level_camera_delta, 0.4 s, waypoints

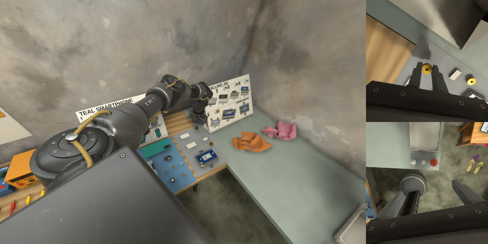R 563 266 -75, 0 100 0, 70 0 -72, 110. L 93 671 638, 0 100 1, 74 1 -67, 22. Base. Head 46 44. Camera 712, 0 70 72, 100 0 0

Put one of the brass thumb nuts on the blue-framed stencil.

R499499499500500500500 L503476334500499500492 B500500500
